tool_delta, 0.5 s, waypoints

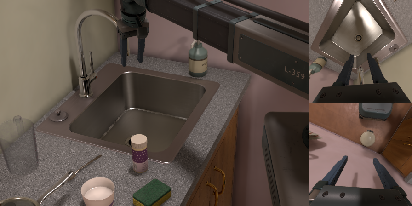R 703 626 1174, 1 100 0, -100 1 9, 80. L -87 620 1225, -9 98 20, -91 0 -41, 40. Camera 1617, -2 53 85, 100 3 0

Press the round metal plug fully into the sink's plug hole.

R510500500 L466622502494491479500
